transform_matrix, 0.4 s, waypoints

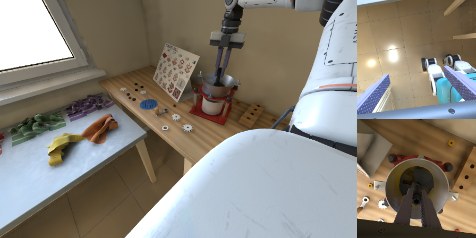R 388 -611 230, 0 0 -100, -97 -24 0, 17. L 257 271 308, 0 0 -100, 0 -100 0, 128. Base. Head -46 43. Camera 128 -59 466, 51 -52 -68, -72 -70 0
right matrix: 0.236 -0.972 -0.001 0.388 -0.972 -0.236 0.002 -0.611 -0.002 0.001 -1.000 0.230; gripper: 0.017
left matrix: 1.000 0.000 0.000 0.257 0.000 -1.000 -0.001 0.271 0.000 0.001 -1.000 0.308; gripper: 0.128
base: 0.000 0.000 0.000
head: -0.798 0.750

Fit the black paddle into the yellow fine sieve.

right matrix: 0.236 -0.972 0.001 0.387 -0.972 -0.236 0.003 -0.611 -0.002 -0.001 -1.000 0.201; gripper: 0.000
left matrix: 1.000 0.000 0.000 0.257 0.000 -1.000 0.000 0.270 0.000 0.000 -1.000 0.308
head: -0.797 0.750
